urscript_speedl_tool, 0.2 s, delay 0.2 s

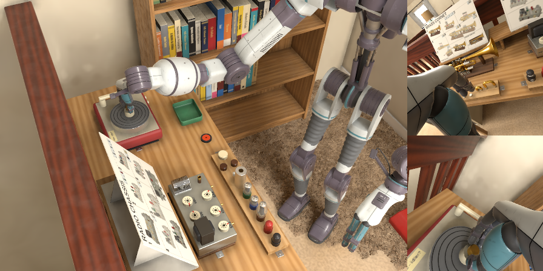R -305 1262 1270, -1 100 1, -45 -1 89, 20, tips 22 36 153, 34 77 155, 9 77 154. L 463 1192 680, 0 100 0, 68 0 73, 119, tips 21 14 152, 30 -130 154, 6 -130 154. Base. Camera 1404, 0 75 66, 100 0 0

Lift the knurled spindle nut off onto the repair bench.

speedl(in_tool([0.000, 0.000, 0.000, 0.00, 0.00, 0.00]), a=5) # right
rq_move(255) # right
set_thumb([0.005, 0.067, -0.019]) # right
set_index([-0.005, -0.030, -0.009]) # right
set_middle([-0.005, -0.030, -0.014]) # right
speedl(in_tool([0.000, 0.000, 0.000, 0.00, 0.00, 0.00]), a=5) # left
rq_move(0) # left
set_thumb([0.000, 0.000, 0.000]) # left
set_index([0.000, 0.000, 0.000]) # left
set_middle([0.000, 0.000, 0.000]) # left
set_base([0.000, 0.000, 0.00])
